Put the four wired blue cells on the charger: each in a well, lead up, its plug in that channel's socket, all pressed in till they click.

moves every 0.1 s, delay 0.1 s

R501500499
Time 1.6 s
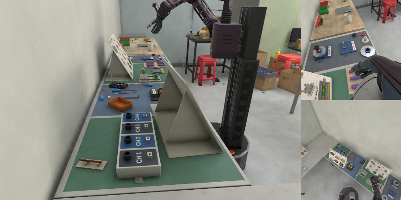C524 R501536657427569499534538586081t513490603i518589604m503590605r489590602l476588586e577480672

Rm500499500
Ri498500500m500484499r500491501l500498501
Ri496500500m500463488r500464495l502480506
Ri496500500m501453468r502446473l505455497
R500499499i497500500m502464463r502456456l506448473
Rm501484473l504467460
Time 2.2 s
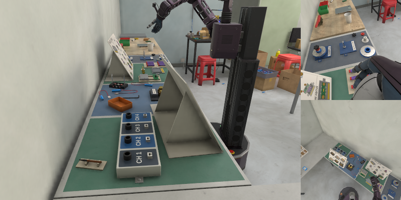C524 R500536657427569499534538586061t513490603i513589604m505538572r491534569l482535574e577480672

Rm501496488
Rm500499494l500500488
Rt500501500i500499500m500500496r500501496l500500496
R501500496497503502500t500512501i500489501r500501496l500500498
R501500493493507506500t500514501i500486501
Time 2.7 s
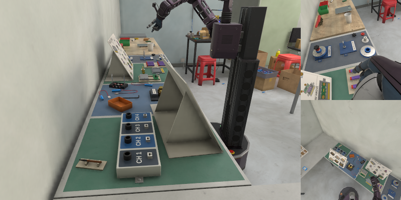C524 R500536657427568499535539585056t513493604i513585605m505537563r491533557l482532551e577480672

R501503489488511510500t500514501i500485501
R501506486483515513500t500512500i500487500e497503505
R501509484480518513500t500513500i500487500e494506508
R501511484478519513500t500513500i500488500e492510512
R501512484477520513500t500511500i500495500e492511512
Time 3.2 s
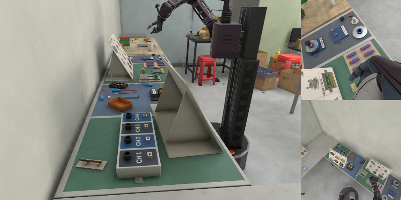C524 R500538651415552502543568559023t513514605i513563605m505537562r491534556l482533550e575482675

R501512485476520512500i500495500e494508509
R501513485475520511500t500503499i500492499l500500499
R501513485475519510500t501516495i502478494m500500498r500500498l501500498e494508509
R501513486475519508500t500507499i500494499m500500499r500500499l500500499e492512513
R501514486474520507500t499497501i499506501m500500501r500500501l500500501
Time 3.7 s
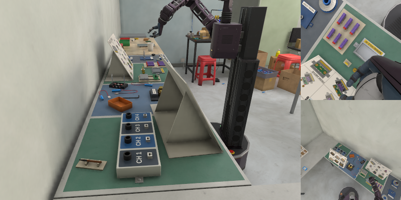C524 R500545644409539515540592504001t513529603i514548603m505537561r491534554l482533549e572486679

R501515487473520505500t499491502m500500501r500500501l500500501
R502514487473519503500
R502514488473519500500
R502514488473519499500
R502514489473519497500
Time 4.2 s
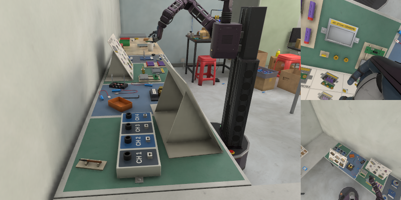C524 R501552639414545526531584455014t512521604i513557605m505537562r491533555l482533550e569491684

R502514489474519495500
R502514490474518493500
R501514491474518491500
R501514492475518488500
R501514492476518486500
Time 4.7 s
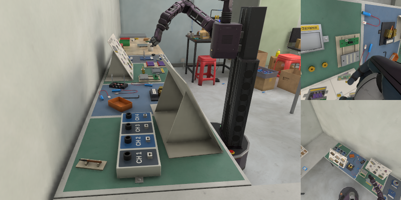C524 R502560634431567526518552416014t512520604i513558605m505537562r491533555l482533550e566498689

R500512492479516486500
R500510494483514488500
R500506496489509492500
hold
hold
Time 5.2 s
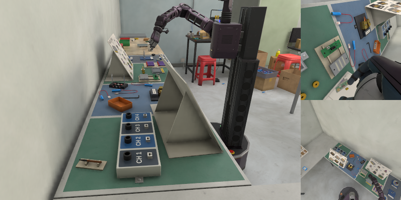C524 R502565632449584519507526404014t512520604i513558605m505537562r491533555l482533550e564505693

hold
hold
hold
R501499498
R502499498
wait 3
B502504504
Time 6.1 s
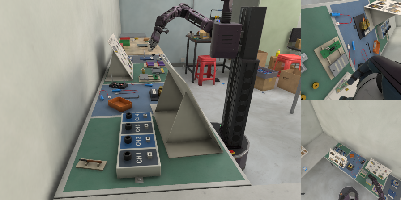C524 R502565632449584519507526404014t512520604i513558605m505537562r491533555l482533550e564505693

B508515513
B515529524
B521542534
B523549540
B524550541
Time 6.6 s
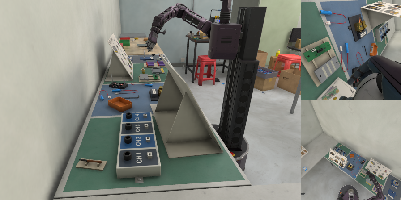C524 R494565608447584515515526405014t512520604i513558605m505537562r491533555l482533550e547504669

B522545537
B518536530
B511524520
hold
hold
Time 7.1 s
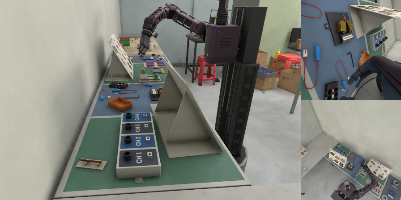C524 R484565574446584510525527407014t512520604i513558605m505537562r491533555l482533550e534504646

hold
hold
hold
hold
hold
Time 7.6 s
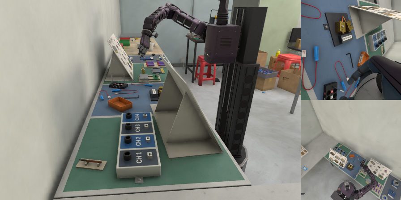C524 R485565575446584509525527407014t512520604i513558605m505537562r491533555l482533550e534505647

hold
R501502498497503495500
R500505496494507490500
R499509496491511484500
R498512495489514481500
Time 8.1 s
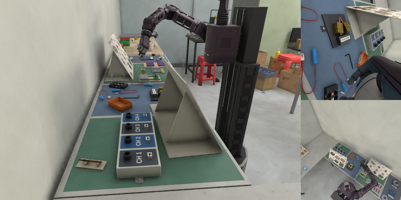C524 R485566575454588508521520404014t512520604i513558605m505537562r491533555l482533550e532508647

R497513495489515477500
R496514495490516475500
R494516495492516475500
R494518495494516474500
R493521495495515474500
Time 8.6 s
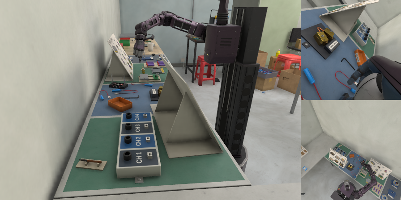C524 R484574573494600499498499400014t512520604i513558605m505537562r491533555l482533550e527520644

R493525495496515474500
R494536492498513477500
R497545489499510482500
R503545489500505490500
R510539491500502496500
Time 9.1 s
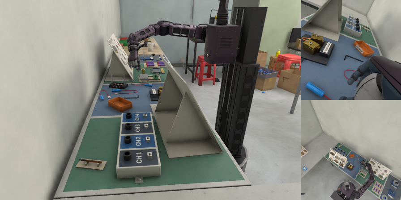C524 R482591569532594492476500403014t512520604i513558605m505537562r491533555l482533550e522537635

R513529493
R514523495
R508512497
hold
R501500499
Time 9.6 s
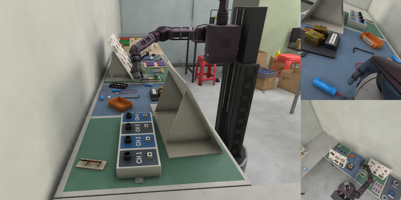C524 R487603566533594492476500403014t512520604i513558605m505537562r491533555l482533550e522541635

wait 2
R502500499
R504501499
R506502499
R507502498
R507502498500501500500
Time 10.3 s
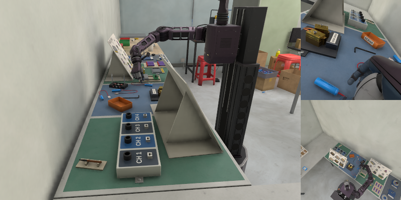C524 R488603566533594492476500403014t512520604i513558605m505537562r491533555l482533550e522541636

R506502498
R506502498
R506502498
R507502498
R506502498
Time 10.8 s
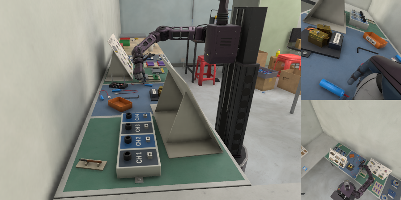C524 R491605566533594492475500403014t512520604i513558605m505537562r491533555l482533550e522541638

R506503498
R504504499
R503505499
R502506499500500501500
R502506499
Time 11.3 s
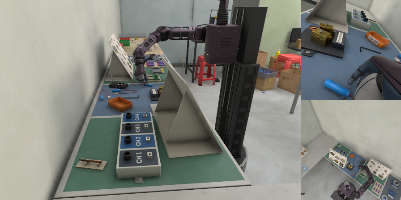C524 R493607565533594491475500403014t512520604i513558605m505537562r491533555l482533550e523542638

R502506499
R502505499
R502504499
R501503499
R501503499
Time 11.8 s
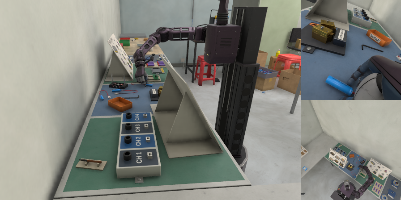C524 R493610565533594491475500403014t513520604i513558605m505537562r491533555l482533550e523543638

R501499499
hold
Rt500500501
hold
hold
hold
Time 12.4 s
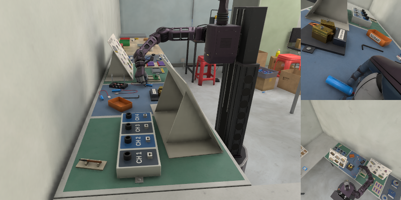C524 R493609565533594491475500403014t512521605i513558605m505537562r491533555l482533550e523543638

R501501499t500504500i500499501
R501502499t500506499i500496500
Rt500507499i500495500
Rt500507500i501494500
R501502499i500495500
Rt499504500i500494500
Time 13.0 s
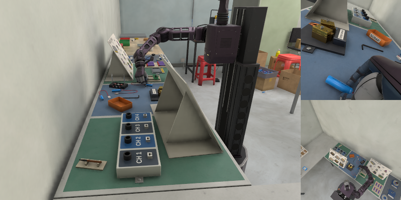C524 R493609565533594491475500403005t514526605i513552606m505537562r491533555l482533550e523543638

Rt499503499i500498499
Rt500508497i502492497r500500499
Rt500515495i502486495m500500497r500500498l501500498
R501499499t501520493i503483493r500500497
R501487499
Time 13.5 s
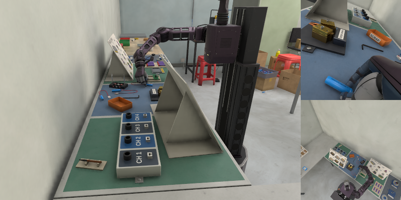C524 R493609565533594492475500403003t513528605i513549605m505537560r492533554l482533549e523543638

R500471499t501516494i502487495m500500497r500500498l501500498
R499452500t501510497i501492497r500500498
R499440500t502509497i501493498m500500497r500500498l500500498
R497434502499498500500i501493498r500500498l500500498
R496433504498495501500t502510497i501491497m500500498r500500498
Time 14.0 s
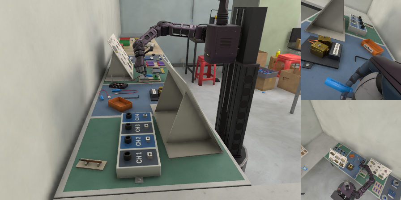C524 R492583566532594491476499403003t513528604i513551605m505537556r492533551l482533546e524529640

R497439509494487505500t501512496i501488496m500500498r500500498l500501498
R500446513491480509500t501514495i502487495m500500498r500501498
R506465517488475513500t502515495i503485495m500500498
R512483519487474516500t502517494i503484494m500501498r500501499l500501499
R517498520487474518500t503518493i503483493r500501499
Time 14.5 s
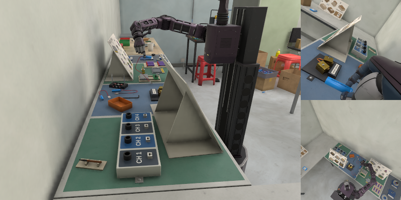C524 R493565573519597485510482402003t513528604i514550605m505537554r492534548l482534544e527525648

R520506520488475520500
R524512520489476522500r500501499l500501499
R527515520490478522500
R526516518491481520500
R522514515493485516500
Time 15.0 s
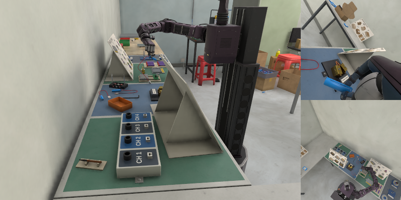C524 R503570582493595469554477419003t513529604i515550605m505538553r492535547l482535543e533532664

R513509508497491509500
hold
R502500499t503512496i500488496r499501499
Rt503508498i499493498
Rr500501500
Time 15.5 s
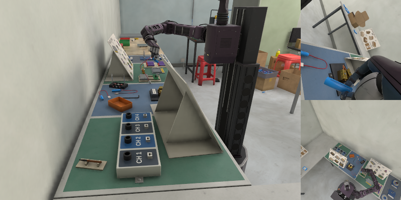C524 R506573585488593465562480424003t514528604i513550606m505538553r491536547l482535542e535534668

Rl500500501
R500498499t500508497
R500494499e500494500
R501487499e501486501
R501479499e501480501
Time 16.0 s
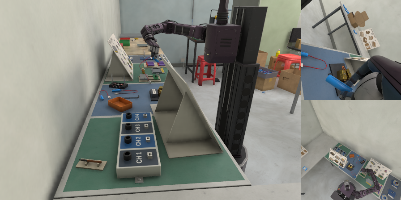C524 R506570585488593465561480424004t515528604i513551606m505538553r492536547l481535543e535531668

R501473499e501477501
R501474499e501477501
R501479499e501480501
R501482499e500482500
R501481499e500482501
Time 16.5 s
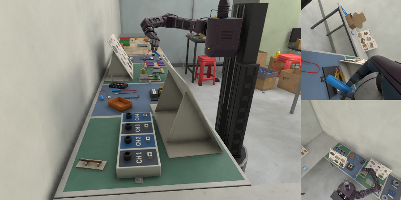C524 R506559585488593466561480424004t515528604i513551606m505538553r492536547l481535543e535521668

R501478499e500479501
R501476499e501476501
R501478499t499508498i501491497m500500501e501478501
R501481499e501481501
R501482499e501484502
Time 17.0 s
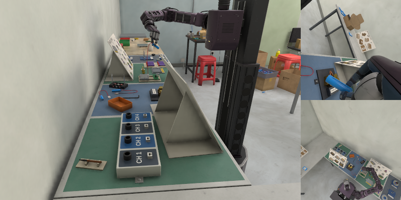C524 R506548585488593465561480424004t514528604i513550605m505538553r492536547l481535543e535510668

R501480499e500480501
R501479499e500478501
R501483499e500479501
R501490499e500487500
hold
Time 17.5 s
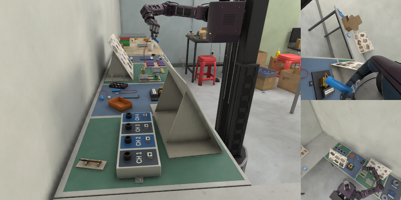C524 R506540585488593466561480424004t513528604i513550605m505538553r492536547l481535543e535501668

hold
hold
hold
hold
hold
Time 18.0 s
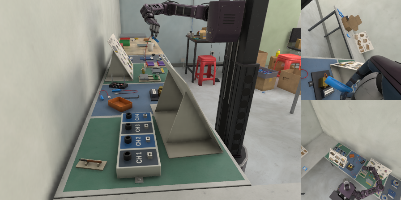C524 R506540585488593466561480424004t513528604i513550605m505538553r492536547l481535543e535501668

B504504504
B511511512
B520519520
R498501495500500500500 B528527528
B534533535
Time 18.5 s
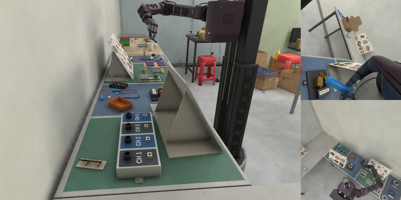C524 R498540568490593464566480428004t513528604i513550605m505538553r492536547l481535543e524501655

B539539542
B544544546
B547548549
R500500497 B548549551
B547548551
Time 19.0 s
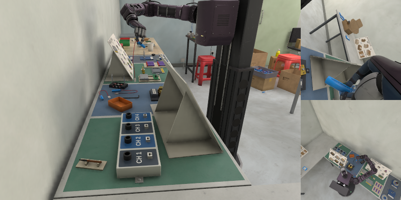C524 R483540525496593463577479439004t513528604i513550605m505538553r492536547l481535543e493501612

B546547549
B543544546
B540540542
B534534536
B528527529
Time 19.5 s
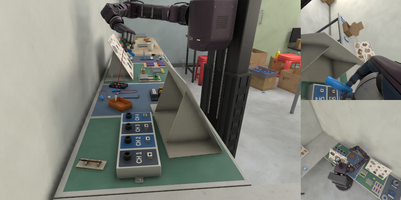C524 R476540479502593463586480452004t513528604i513550605m505538554r492536547l481535543e471501568

B520520522
B512511513
hold
hold
hold
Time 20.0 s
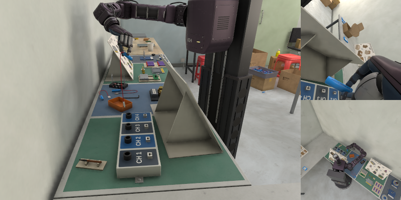C524 R475540467503593463588480456004t513528604i513550605m505538554r492536547l481535543e467501555

hold
hold
hold
hold
hold
